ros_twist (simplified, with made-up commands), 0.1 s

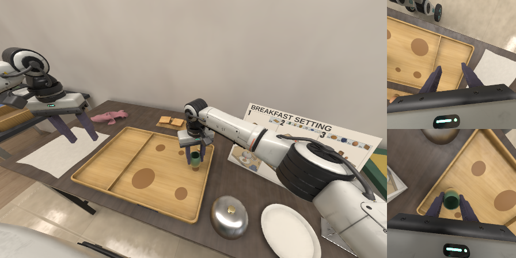R 491 122 899, 0 1 -100, -52 85 0, 47. L 364 522 1037, 0 0 -100, -45 89 0, 64. Base. Head 17 40. Camera 151 25 1376, 73 23 -64, 29 -96 0

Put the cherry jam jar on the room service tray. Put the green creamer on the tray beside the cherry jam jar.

right_twist: {linear: {x: -0.007, y: 0.002, z: -0.091}, angular: {x: 0.00, y: 0.00, z: 0.00}}
right_gripper: {position: 0.042}
left_twist: {linear: {x: 0.000, y: 0.000, z: 0.000}, angular: {x: 0.00, y: 0.00, z: 0.00}}
left_gripper: {position: 0.064}
cmd_vel: {linear: {x: 0.000, y: 0.000}, angular: {z: 0.00}}
head: {pan: 0.00, tilt: 0.00}
